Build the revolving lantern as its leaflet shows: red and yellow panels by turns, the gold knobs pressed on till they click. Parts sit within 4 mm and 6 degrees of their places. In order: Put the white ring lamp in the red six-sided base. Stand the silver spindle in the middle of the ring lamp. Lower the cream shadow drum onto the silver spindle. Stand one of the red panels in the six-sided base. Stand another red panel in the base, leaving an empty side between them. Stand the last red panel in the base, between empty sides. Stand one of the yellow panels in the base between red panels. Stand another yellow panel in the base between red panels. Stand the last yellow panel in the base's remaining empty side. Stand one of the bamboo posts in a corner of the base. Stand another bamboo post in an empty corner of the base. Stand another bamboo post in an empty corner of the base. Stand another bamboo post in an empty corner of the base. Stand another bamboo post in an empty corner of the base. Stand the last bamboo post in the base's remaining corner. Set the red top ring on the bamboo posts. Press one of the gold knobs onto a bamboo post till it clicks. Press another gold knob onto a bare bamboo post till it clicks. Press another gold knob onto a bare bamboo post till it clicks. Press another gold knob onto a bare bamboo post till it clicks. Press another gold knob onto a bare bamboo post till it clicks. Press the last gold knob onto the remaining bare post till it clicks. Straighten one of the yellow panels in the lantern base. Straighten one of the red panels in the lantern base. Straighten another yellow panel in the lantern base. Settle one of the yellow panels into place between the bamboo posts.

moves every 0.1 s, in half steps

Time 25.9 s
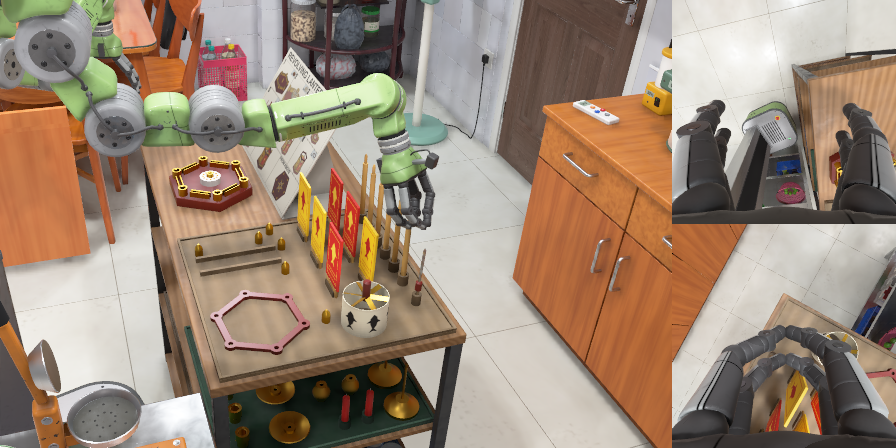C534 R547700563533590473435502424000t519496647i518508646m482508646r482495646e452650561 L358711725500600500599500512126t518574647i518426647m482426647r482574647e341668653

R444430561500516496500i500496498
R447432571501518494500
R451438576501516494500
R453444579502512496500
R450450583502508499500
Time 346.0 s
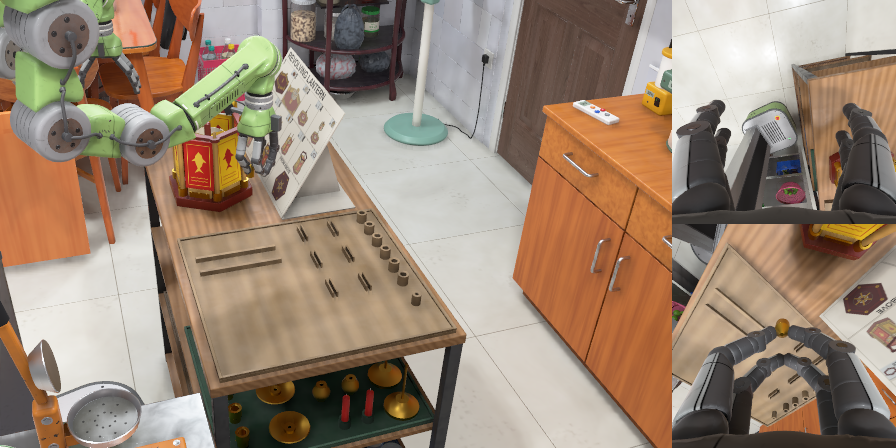C534 R465706621498600497546504588010t518485646i518512646m482505646r482494645e413663570 L358711725500600500599500512126t518574647i518426647m482426647r482574647e341669653

R439436561505520497500e483452518
R435436559505518497500e481450519
R435448559503514498500e484458524
R440466559501512502500e492476533
R448484553501512502500e494486532
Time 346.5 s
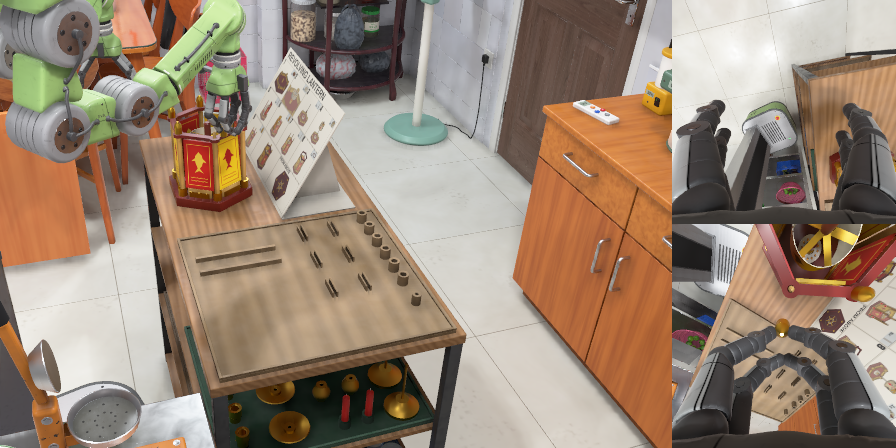C534 R447692638500600499560501580010t518485646i518512646m482505646r482494645e409652576 L358711725500600500599500512126t518574647i518426647m482426647r482574647e341669653

R463496542503510501500e493494523
R476502526503506501500e497500514
R489506509e499504506
R496506498e499504498
R499506494
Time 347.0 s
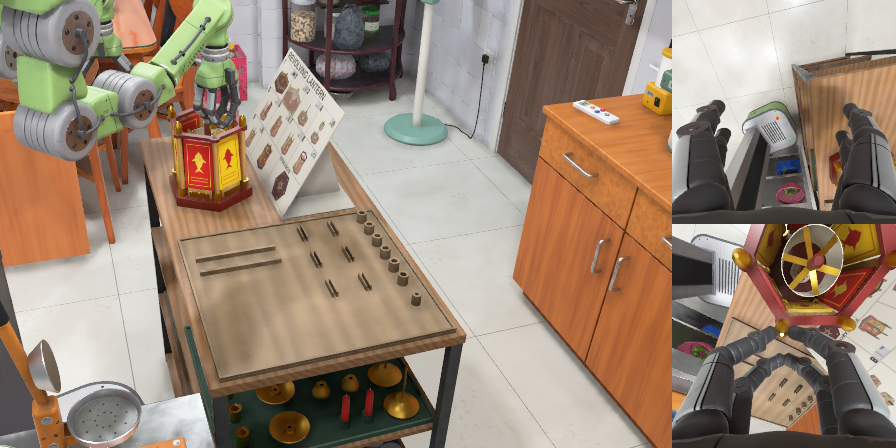C534 R442692645500600500564500577010t518485646i518512646m482505646r482494645e408651579 L358711725500600499599500512126t518574647i518426647m482426647r482574647e341669653

hold
hold
hold
R503500498498500501500
R505502497497500502500
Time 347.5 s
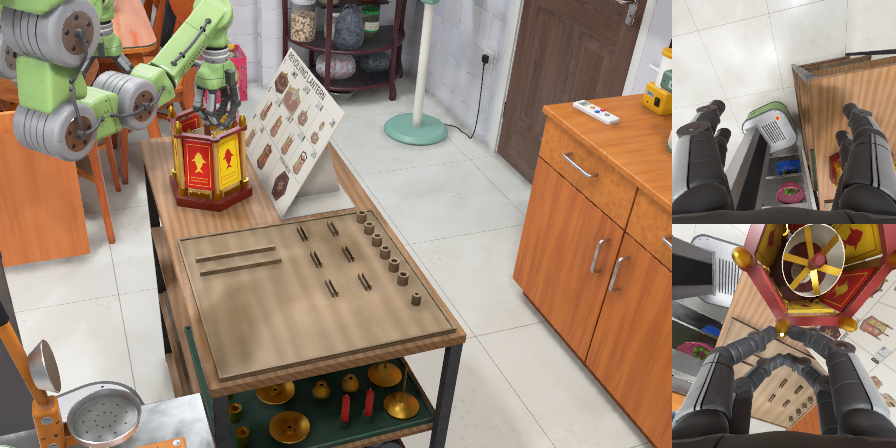C534 R442693645500600499564501577010t518485646i518512646m482505646r482494645e408651579 L358711726500600499599500512126t518574647i518426647m482426647r482574647e341669653

R505504497
R502504496
R500508496
R498514497
R499518498
